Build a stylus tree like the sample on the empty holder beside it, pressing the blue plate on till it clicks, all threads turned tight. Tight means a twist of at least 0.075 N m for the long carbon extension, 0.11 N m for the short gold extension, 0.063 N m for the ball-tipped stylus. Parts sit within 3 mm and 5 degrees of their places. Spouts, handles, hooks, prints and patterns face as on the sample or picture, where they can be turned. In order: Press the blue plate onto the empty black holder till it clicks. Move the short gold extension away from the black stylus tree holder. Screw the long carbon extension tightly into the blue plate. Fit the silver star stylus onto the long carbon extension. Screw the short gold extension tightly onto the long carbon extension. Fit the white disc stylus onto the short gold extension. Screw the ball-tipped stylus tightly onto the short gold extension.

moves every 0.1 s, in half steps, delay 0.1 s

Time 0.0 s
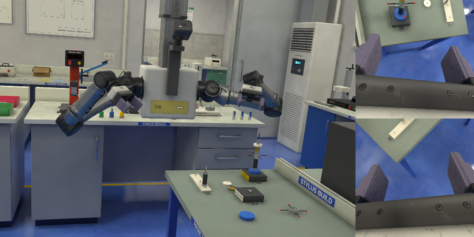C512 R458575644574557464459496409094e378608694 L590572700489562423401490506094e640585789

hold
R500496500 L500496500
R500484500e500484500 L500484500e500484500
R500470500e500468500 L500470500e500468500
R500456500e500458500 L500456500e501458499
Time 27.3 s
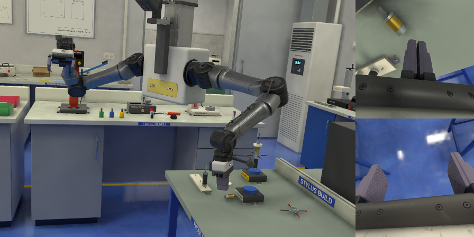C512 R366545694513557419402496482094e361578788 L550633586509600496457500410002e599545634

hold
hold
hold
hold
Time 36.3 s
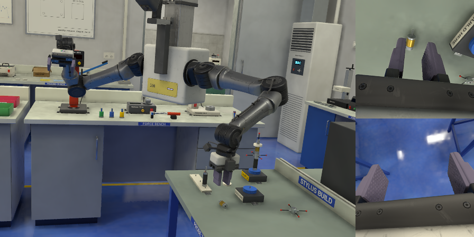C512 R366545694513557419402496482094e361578789 L547624584498600504590500543028e599544634

L465468586499496499500
L465478589499496499500
L465486589497496500500
L468496581497496500500
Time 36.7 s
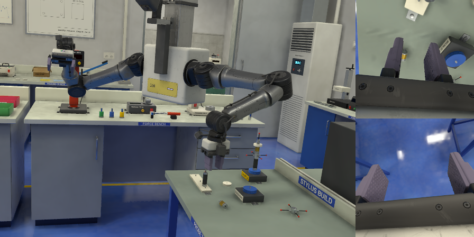C512 R366545694513557419402496482094e361578789 L540618602499600501589500545035e604539639

L475506568499496499500
L482512544
L490514521500498500500
L496510507
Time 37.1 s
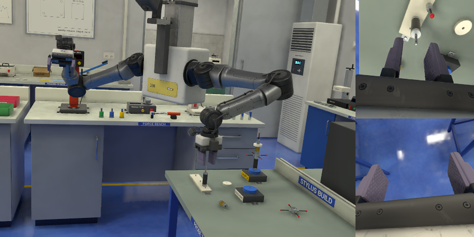C512 R366545694513557419402496482094e361578789 L535619614500600500588500547035e605538640

hold
hold
hold
L503506500
L503512500
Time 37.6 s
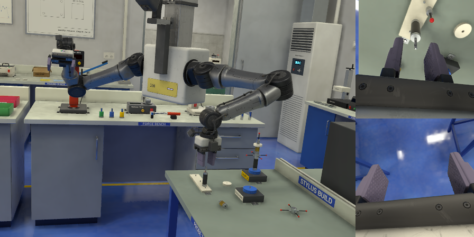C512 R366545694513557419402496482094e361578789 L535620615500600500588500548035e604539640

L503526500
L501540499
L501550499
L500552500
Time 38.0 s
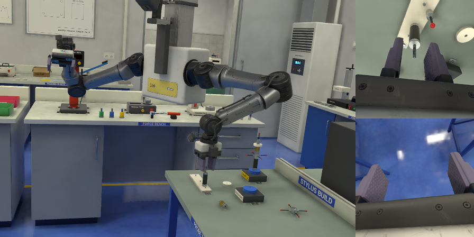C512 R366545694513557419402496482094e361578789 L536627615500600500588500548035e603540639

L501540501
L501524501
L500510500
hold
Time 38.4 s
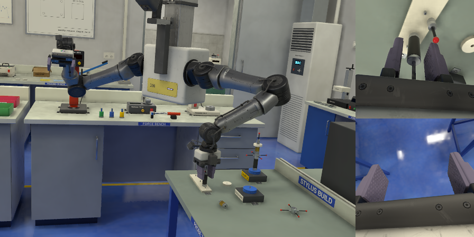C512 R366545694513557419402496482094e361578789 L536634615500600500588500548035e601543636

hold
L500500500500502500473
hold
hold
hold
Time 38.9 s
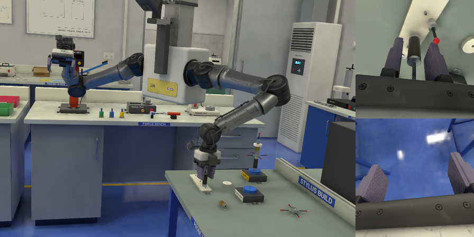C512 R366545694513557419402496482094e361578789 L536634615500600500588500547035e601544636

hold
hold
hold
hold
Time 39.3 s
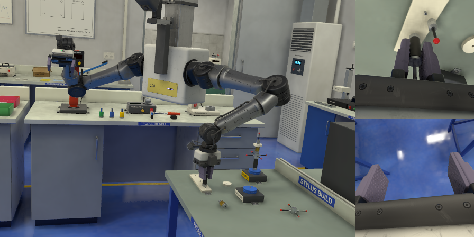C512 R366545694513557419402496482094e361578789 L536634615500600500588500547018e601544636

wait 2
L500492500
L501482499500498500500
L511466494500488500500
L524454490500478500500
L545452483500470500500
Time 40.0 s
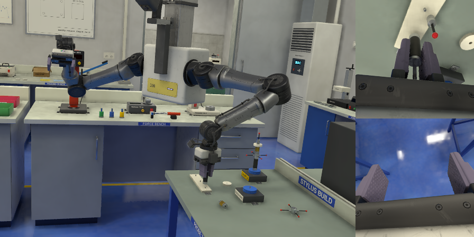C512 R366545694513557419402496482094e361578789 L536632615500600500588500548018e602542638

L561460476503466500500e535468541
L571470472501464501500
L574478472500464500500
L576484472500464497500
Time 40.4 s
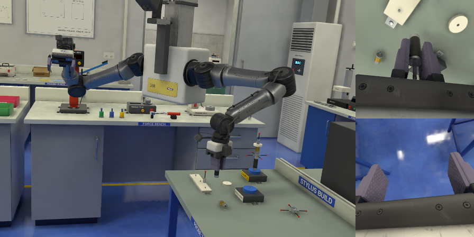C512 R366545694513557419402496482094e361577789 L548622609499600500572500569018e609535646

L578488470499464499500
L578492470500464500500
L578498470500464500500
L572506470500466500500
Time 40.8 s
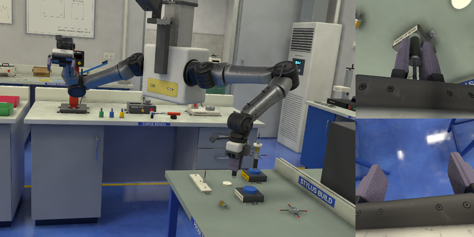C512 R366545694513557419402496482094e361577789 L564619603500600500552500586018e613529652

L562514475499470499500
L542516486499478499500
L521516493500486500500
L508510497500492500500
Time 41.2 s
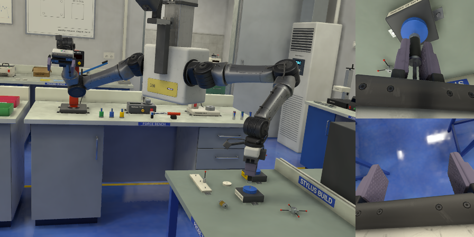C512 R366545694513557419402496482094e361577789 L577621598500600500532500595018e614528654

hold
hold
hold
L497504500
L496510501
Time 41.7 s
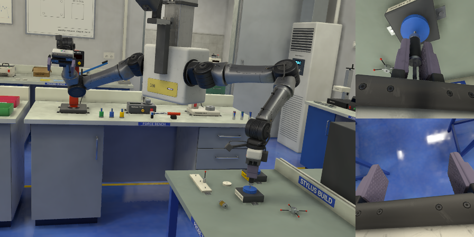C512 R366545694513557419402496482094e361577789 L578623598500600500528500596018e614528653

L496510501
L499508501
L500506500
L500506500
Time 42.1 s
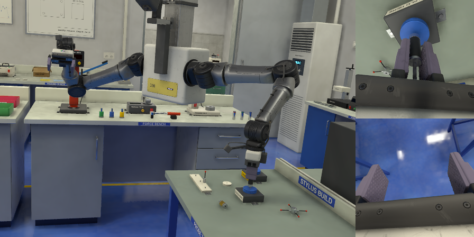C512 R366545694513557419402496482094e361577789 L577624598500600500529500596018e613529652

L500506500
L500506500
hold
hold
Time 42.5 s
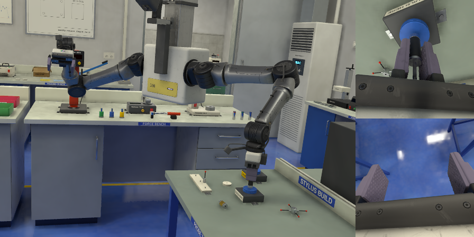C512 R366545694513557419402496482094e361577789 L578625598500600500529500596018e613529652

L499504501500544500500
L499504501500588500500
L499504501500606500500e501504501
L499504501500608500500
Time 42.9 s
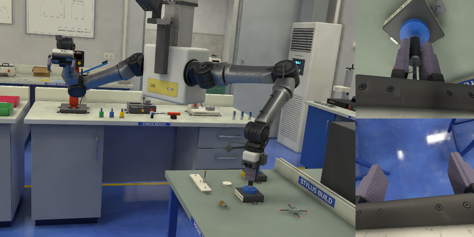C512 R366545694513557419402496482094e361577789 L578625598500600500563500577018e613529652

L499504501500608500500
L497504500500610500500
L497504500500610500500
L497504500501608501500e503508503
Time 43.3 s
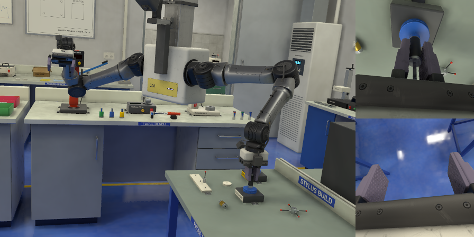C512 R366545694513557419402496482094e361578789 L578626598501600500599499510018e613529652

L497504500501608501500
L497504500500610500500
L497502500500610500500
L497502500501608501500
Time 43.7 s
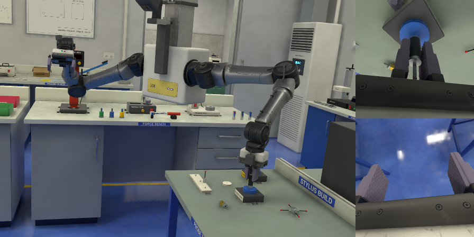C512 R366545694513557419402496482094e361578788 L578626598500600500578500437018e613530652

L497502500501608501500
L497502500500610500500
L496502501500608500500
L496502501501608501500e503508503
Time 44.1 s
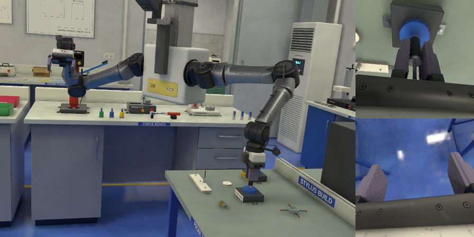C512 R366545694513557419402496482094e361578788 L578626598500600500521500402018e613529652

L496502501501608501500
L496502501500608500500
L496502501500608500500
L496502501500608500500
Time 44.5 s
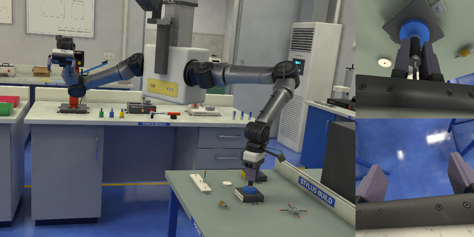C512 R366545694513557419402496482094e361578788 L578626598500600500438500422018e613530652

L497502503500608500500
L497502503501608499500
L497502503501608499500
L497502503500602500510e501506501
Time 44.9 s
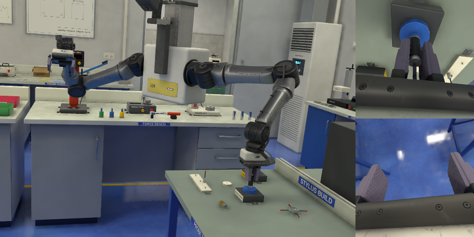C512 R366545694513557419402496482094e361578788 L578626598500600500402500478018e613529652

L497502503500566500507
L499502501500520500500
L499502501501462499500
L499502501500414500500
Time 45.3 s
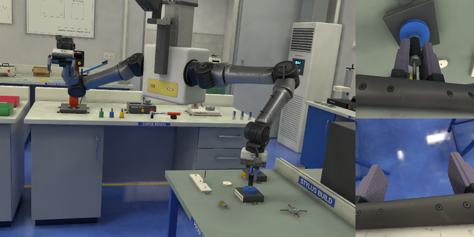C512 R366545694513557419402496482094e361578788 L577626598500600500403500523023e613530652

L500500500500390500500
L501500501500384500500
L500500500500384500500e501504501
L500500500500384500500
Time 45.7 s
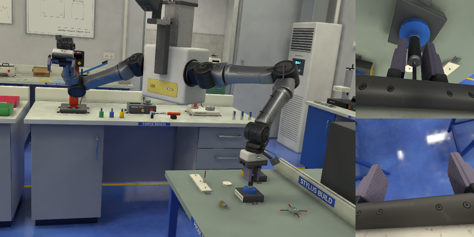C512 R366545694513557419402496482094e361578788 L577626598500600500410500457025e613530652

L500500500500384500500
L500500500501384499500
L500500500500386500500
L500500500500386500500e501504501
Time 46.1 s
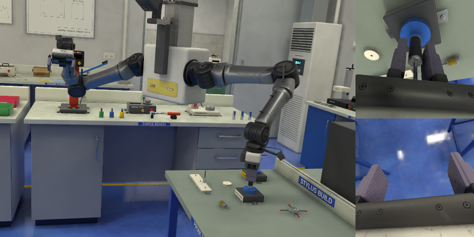C512 R366545694513557419402496482094e361578788 L577626598500600500473500404025e613530652

L500500500500386500500
L500500500500384500500
L500500500500384500500
L500500500500386500500
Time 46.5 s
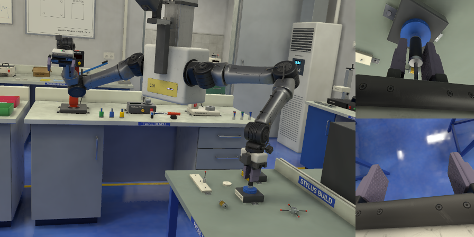C512 R366545694513557419402496482094e361578789 L577626598500600500553500415025e613530652

L500500500500386500500e501504501
L500500500501384499500
L500500500500384500500
L500500500500386500500
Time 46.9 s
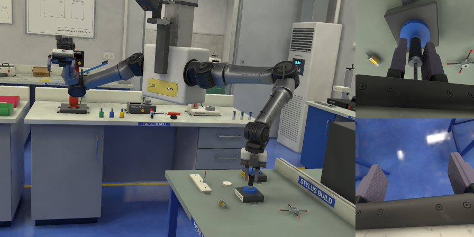C512 R366545694513557419402496482094e361577789 L577626598500600500600500493025e613530652

L500500500500386500500
L500500500500384500500e501504501
L500500500500384500500
L500500500500392500500
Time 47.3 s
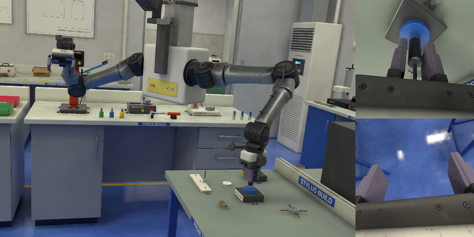C512 R366545694513557419402496482094e361577789 L577626598500600500572500569025e613530652

L500500500500432500500
L500500500500474500500
L500500500
hold
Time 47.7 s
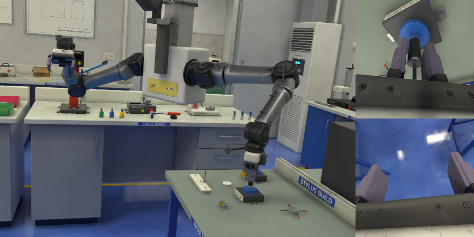C512 R366545694513557419402496482094e361577789 L577626598500600500538500592025e613530652

L500500500500494500500
L500500500500454500500
L500500500500412500500
L500500500500390500500e500504500
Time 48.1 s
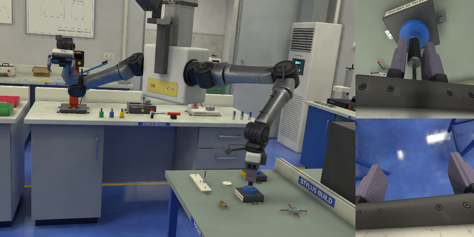C512 R366545694513557419402496482094e361577789 L577626598500600500526500597025e613530652

L500500500500394500484
L500500500500430500500
L500500500500478500500
L500500500500538500500
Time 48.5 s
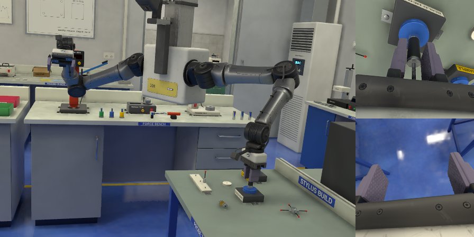C512 R366545694513557419402496482094e361578788 L577626598500600500458500591021e613530652

L499500501500588500500
L499500501500612500500
L499500501500614500500e501504501
L499500501500614500500
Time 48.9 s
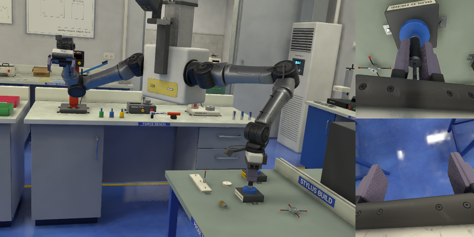C512 R366545694513557419402496482094e361578788 L578626598500600500508500600018e613529652

L499500501500616500500
L499500501500616500500
L499498501500614500500
L497498500500614500500e501506501
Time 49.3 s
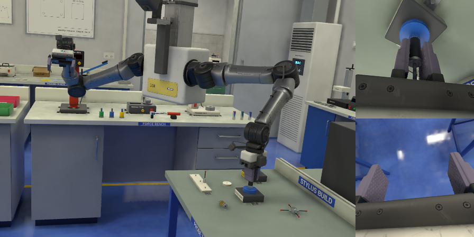C512 R366545694513557419402496482094e361578788 L578626598500600500585500553018e613530652

L497498500501616501500
L497498500501616501500
L497498500500614500500
L497498500501614501500
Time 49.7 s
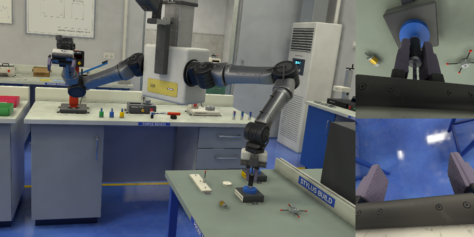C512 R366545694513557419402496482094e361578788 L578626598501600500598499482018e613530652

L497498500501616501500
L497498500501616501500e501504501
L497498500501614501500
L497498500501614501500
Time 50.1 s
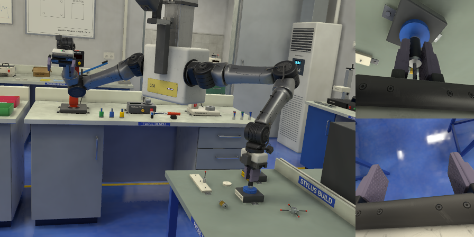C512 R366545694513557419402496482094e361578788 L578626598500600500553500415018e613530652

L497498500501614501500
L496498501500616500500
L496498501500616500500e501504501
L496498501501616501500
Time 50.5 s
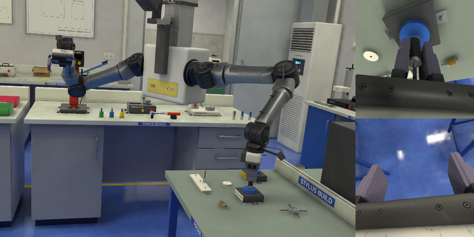C512 R366545694513557419402496482094e361578789 L578626598500600500473500404018e613530652

L497498503501614501500
L497498503500614500500
L497498503501616499500
L497498503501616499500e500502500
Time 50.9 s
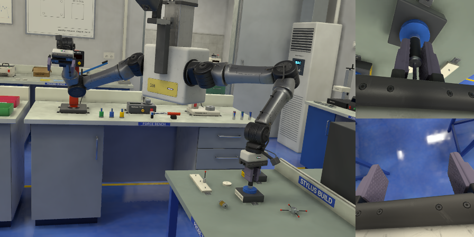C512 R366545694513557419402496482094e361577789 L578626598500600500406500465018e613530652

L499498501500608500510
L499498501501570499507
L499498501501522499500
L499498501500460500500
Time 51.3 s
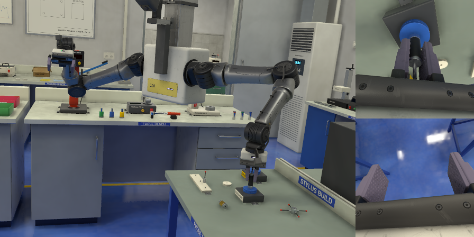C512 R366545694513557419402496482094e361577789 L578626598500600500404500527019e613530652

L499498501500412500500
L500500500500388500500e501504501
L500500500500384500500
L500500500500384500500
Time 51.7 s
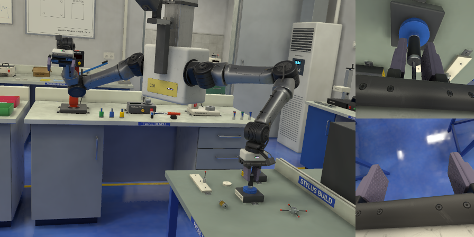C512 R366545694513557419402496482094e361577789 L577626598500600500406500466025e613530652

L500500500500386500500
L500500500500386500500
L500500500500386500500e501504501
L500500500501384499500
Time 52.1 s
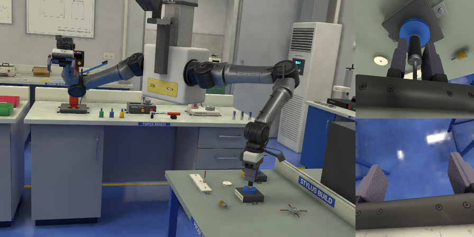C512 R366545694513557419402496482094e361577789 L577626598500600500462500407025e613529652

L500500500500384500500
L500500500500384500500
L500500500500386500500
L500500500500386500500e500502500
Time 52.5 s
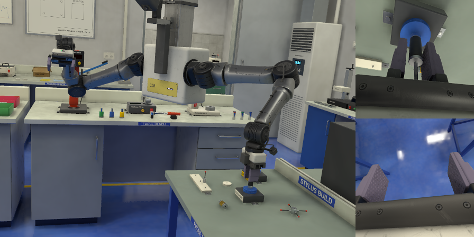C512 R366545694513557419402496482094e361577789 L577626598500600500544500410025e613530652

L500500500500392500500
L500500500500430500500
hold
hold
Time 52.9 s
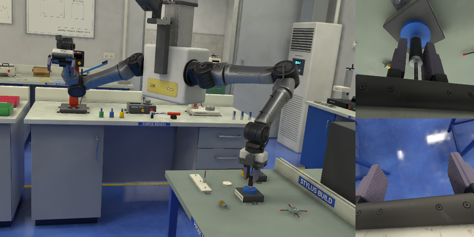C512 R366545694513557419402496482094e361578789 L577626598500600500588500452025e613530652

hold
L500500500500454500500
L500500500500406500500e501506501
L500500500500386500500
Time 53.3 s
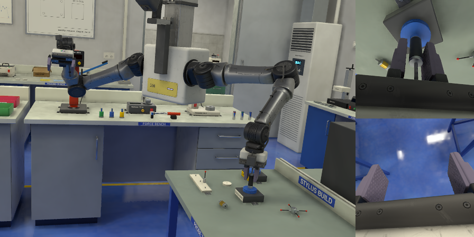C512 R366545694513557419402496482094e361578789 L577626598500600500596500472025e613530652

L500500500500386500500
L501500501500386500500
L500500500500386500500
L500500500500386500500
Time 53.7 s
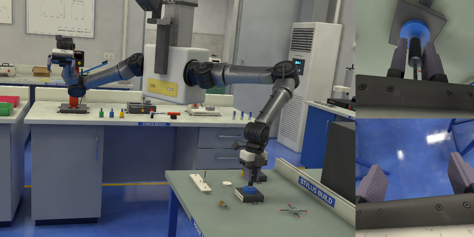C512 R366545694513557419402496482094e361578788 L577626598500600500585500552025e613530652

L500500500500384500500e501504501
L500500500500384500500
L500498500500386500500
L500500500500386500500
